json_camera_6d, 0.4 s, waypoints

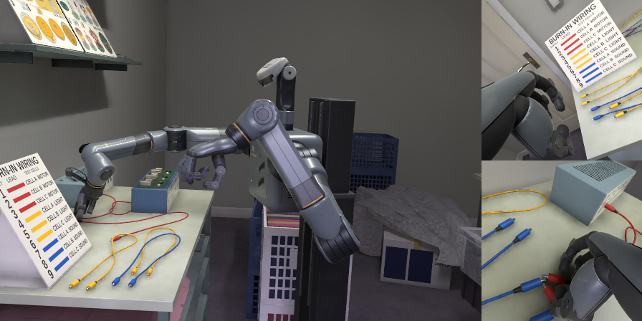R -548 196 1695, -31 95 -2, -27 -6 96, 10, tips 17 28 107, 26 65 109, 6 44 75, -13 40 66. L -100 61 1157, -24 96 13, 96 22 15, 10, tips 18 -28 107, 26 -65 109, 6 -44 75, -13 -40 67. Base. Camera 1307, 4 -99 -16
{"right": {"position": [-0.548, 0.196, 1.695], "rotation": [-0.912, -0.304, -0.274, -0.268, -0.062, 0.961], "gripper": 0.010, "thumb": [0.017, 0.028, 0.107], "index": [0.026, 0.065, 0.109], "middle": [0.006, 0.044, 0.075], "ring": [-0.013, 0.040, 0.066]}, "left": {"position": [-0.100, 0.061, 1.157], "rotation": [-0.121, -0.159, 0.980, 0.963, 0.219, 0.155], "gripper": 0.010, "thumb": [0.018, -0.028, 0.107], "index": [0.026, -0.065, 0.109], "middle": [0.006, -0.044, 0.075], "ring": [-0.013, -0.040, 0.067]}, "base": [0.000, 0.000, 0.000]}

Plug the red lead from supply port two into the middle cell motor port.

{"right": {"position": [-0.549, 0.204, 1.696], "rotation": [-0.912, -0.305, -0.274, -0.269, -0.061, 0.961], "gripper": 0.009, "thumb": [0.017, 0.030, 0.107], "index": [0.026, 0.063, 0.109], "middle": [0.006, 0.044, 0.074], "ring": [-0.013, 0.040, 0.066]}, "left": {"position": [-0.100, 0.061, 1.157], "rotation": [-0.117, -0.165, 0.979, 0.962, 0.227, 0.153], "gripper": 0.011, "thumb": [0.017, -0.028, 0.107], "index": [0.025, -0.065, 0.108], "middle": [0.006, -0.044, 0.074], "ring": [-0.013, -0.040, 0.066]}, "base": [0.000, 0.000, 0.001]}
